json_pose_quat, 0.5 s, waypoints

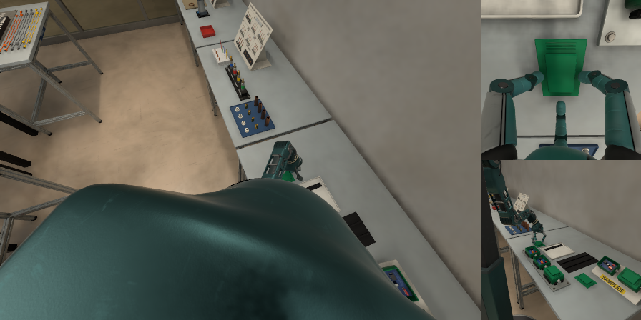R 496 -51 29, 3 4 -100, -26 97 3, 65, tips 0 -41 153, 35 20 153, -36 21 153. Base. Camera 86 26 859, 39 19 -90, 43 -90 0
{"arm": {"position": [0.496, -0.051, 0.029], "rotation": [0.018, -0.129, 0.991, 0.017], "gripper": 0.065, "thumb": [0.000, -0.041, 0.153], "index": [0.035, 0.020, 0.153], "middle": [-0.036, 0.021, 0.153]}, "base": [0.000, 0.000, 0.000]}

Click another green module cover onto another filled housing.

{"arm": {"position": [0.496, -0.051, 0.021], "rotation": [0.019, -0.129, 0.991, 0.017], "gripper": 0.064, "thumb": [0.000, -0.039, 0.153], "index": [0.033, 0.020, 0.153], "middle": [-0.033, 0.019, 0.153]}}
